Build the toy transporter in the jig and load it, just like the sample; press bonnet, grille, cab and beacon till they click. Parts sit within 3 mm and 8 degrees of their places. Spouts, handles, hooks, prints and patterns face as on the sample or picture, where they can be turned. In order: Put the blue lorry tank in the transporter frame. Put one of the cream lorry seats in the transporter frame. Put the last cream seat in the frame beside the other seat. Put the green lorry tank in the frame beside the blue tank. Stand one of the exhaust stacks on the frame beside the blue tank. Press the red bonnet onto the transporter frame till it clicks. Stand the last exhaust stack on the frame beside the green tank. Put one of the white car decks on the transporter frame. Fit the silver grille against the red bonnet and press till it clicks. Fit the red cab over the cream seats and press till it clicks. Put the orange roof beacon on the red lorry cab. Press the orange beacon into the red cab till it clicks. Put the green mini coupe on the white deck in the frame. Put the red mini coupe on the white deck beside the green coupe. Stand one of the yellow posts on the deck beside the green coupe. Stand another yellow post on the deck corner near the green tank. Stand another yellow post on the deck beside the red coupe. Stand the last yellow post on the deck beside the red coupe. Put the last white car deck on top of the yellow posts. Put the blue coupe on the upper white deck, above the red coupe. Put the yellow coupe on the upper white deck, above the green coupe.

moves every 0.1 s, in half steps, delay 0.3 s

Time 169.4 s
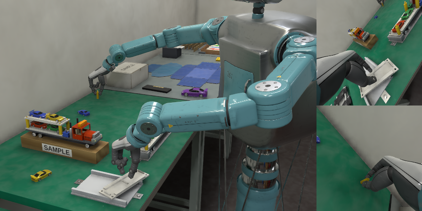C521 R426638659500600500402500519001t515533624i516555625m506543573e519571669 L478632468500600500578500438007t515469624i515437626m507457574e564569437

Rm500500497 Lt500534500i505470500m498456547
Ri502490497m500500497 Lt501531497i508471497m499442537
Lt501520496m502458515
Rm500500497 Lm502477501
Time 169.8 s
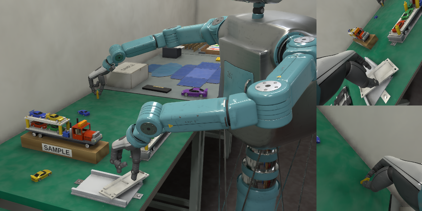C521 R426638659500600500402500519000t515534624i516555625m506543569e519571669 L478632468500600500578500438036t515486627i516418628m505451599e564569437

Lm502490499
Rm500500497
Lt500495501i500503501m500502500
R500490500502500499500 Lt500488501i500509501m500509500
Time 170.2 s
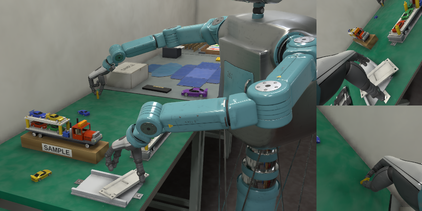C521 R426638659500600500402500519000t515534624i517555626m506544566e519571669 L478632468500600500578500438096t515512623i523395625m506398625e564569437

R501476497m500501499 Lt499484501i500514501m500513500
R507450481500492500500 Lt499487500i501511499m500513500
R517428460500482500500 Lt500494500i501509499m500506500
R526424432500472500500 Lt500496500i500504500m500505500
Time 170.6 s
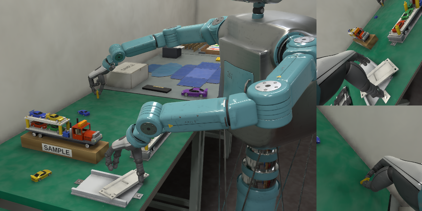C521 R426637659500600500402500519000t515534624i517555626m506544564e519571669 L478632468500600500578500438087t516504624i523402626m506401625e564569437

R536436406500462500500 Lt500495500m500502500
R542460387499456498500 Lt500499500m500503500
R547482377499452498500 Li500501500
R550496373499452498500t502510497e490500492 Lt500501500
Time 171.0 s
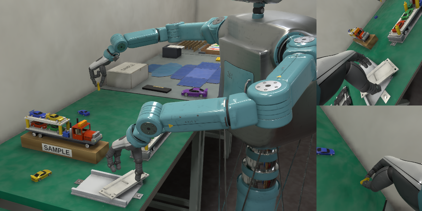C521 R432622645500600501400500501001t515534624i517555626m506545563e523566673 L478632468500600500578500438065t515493624i524413625m506412625e564569437

R550502373499452498500e484504487
R548500374499452498500e477510480
R548502374499452498500e473518475
R548502374500452500500e465516466
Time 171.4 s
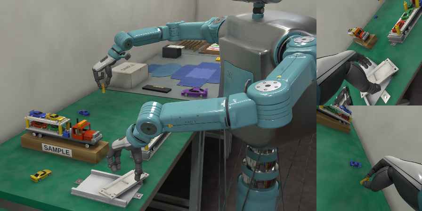C521 R440619623500600501404500471001t515534624i517555626m506545563e522566673 L478632468500600500578500438064t515493624i524413625m506413625e564569437

R550500373498454501500
R550498373497454499500
R548500374499452498500
R548500374500452500500
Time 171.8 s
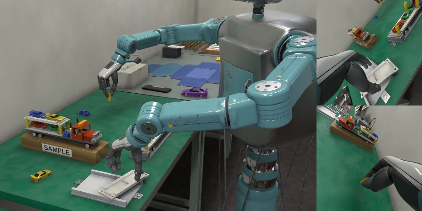C521 R450619596500600501420500440001t515534624i517555626m506545563e517568668 L478632468500600500578500438064t515493624i524413625m506413625e564569437

R548500374500452500500
R548500374499452498500
R548500374499454498500e457512411
R548500374500454500500e461506403
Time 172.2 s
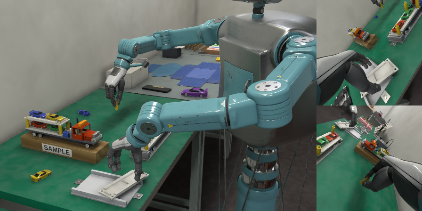C521 R461619570500600501445500417001t515534624i517555626m506545563e508573656 L478632468500600500578500438064t515493624i524413625m506413625e564569437

R549500376500452500500e469506396
R549500376497452499500t503510497e477508390
R547502379497454499500
R539508397498460501500
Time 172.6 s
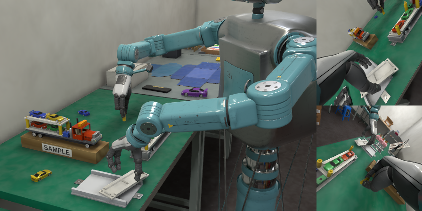C521 R471619543500600501476501403001t515534624i517555626m506545563e499576637 L478632468500600500578500438064t515493624i524413625m506413625e564569437

R532520418500466500500
R520528448500478500500
R511528473498488501500
R503520491498496501500
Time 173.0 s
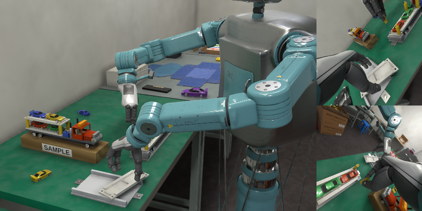C521 R480621520500600500508500400001t516534624i517555626m506545563e495577614 L478632467500600500578500438064t515493624i524413625m506413625e564569437

hold
hold
hold
hold
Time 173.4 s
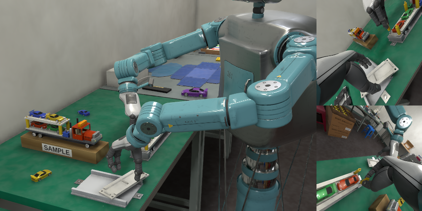C521 R482625514500600500516500401001t516534624i517555626m506545563e496580606 L478632468500600500578500438064t515493624i524413625m506413625e564569437

hold
R498500501
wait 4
R498502501497500499500
R497506502494500499500
R498508501
R499510498
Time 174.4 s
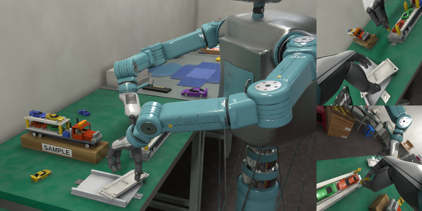C521 R482625515500600500516500401001t516534624i517555626m506545563e496580606 L478632468500600500578500438064t515493624i524413625m506413625e564569437

R501510497
R500510500
R501512502
R498512501
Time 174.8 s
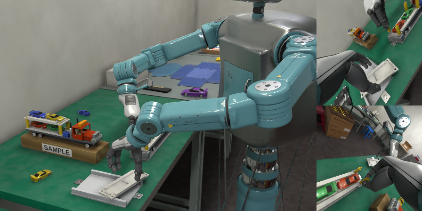C521 R481627515501600498516498401001t516534624i517555626m506545563e497582607 L478632468500600500578500438064t515493624i524413625m506413625e564569437

R500512500
R500512500
R501514502
R501514502
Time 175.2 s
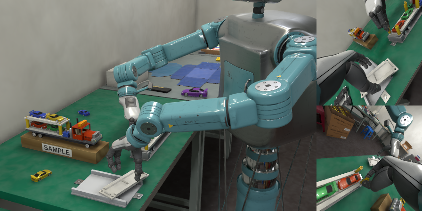C521 R481629515501600497516497401001t516534624i517555626m506545563e497583607 L478632468500600500578500438064t515493624i524413625m506413625e564569437

hold
Rt501509497
hold
hold
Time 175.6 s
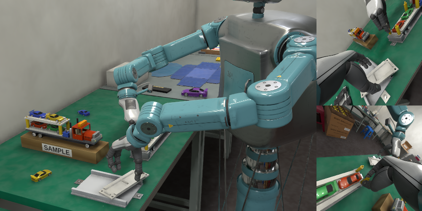C521 R481630514501600497516497401001t516534624i517555626m506545563e498583606 L478632468500600500578500438064t515493624i524413625m506413625e564569437

Rt501506499i501493498 L500506500
R499506503t500501500i500498500 L497514499
R498504501t500499500i500501500 L495522496
R498502501t500499500i500501500 L494526494500502500500
R501500502t500498500i500502500 L495526496
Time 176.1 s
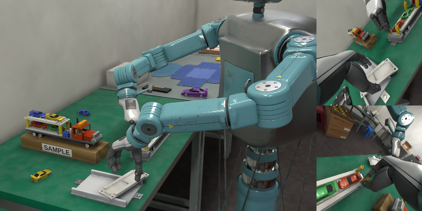C521 R481630514501600497516497401001t516534624i517555626m506545563e498583606 L479633468500600500578500438064t515493624i524413625m506413625e564569437

R501496502t500497500i500503500 L496520498t500497500i500503500m500503500
R500486500503500501500t500496500i499504499 L497510499t500495500i500505500m500505500
R498472501506500501500t500499500 L500506500t500495500i500505500m500505500
R494454506503502501500t500501500i499503500m500500502 Lt500495500i500505500m500505500
